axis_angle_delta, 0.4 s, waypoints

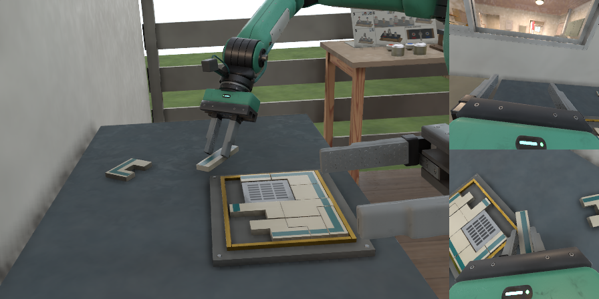R 595 -89 69, 29 52 -80, 87 -49 0, 28. L 460 474 256, 100 4 -7, 4 -100 -7, 110. Base. Camera 539 797 414, 4 -93 -36, -100 -3 -5

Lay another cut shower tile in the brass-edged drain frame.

right position: -1.7 4.7 -0.4; rotation: 0.01 0.00 1.00 18.6; gripper: 1.7
left position: 0.0 0.0 0.0
base: 0.0 0.0 0.0
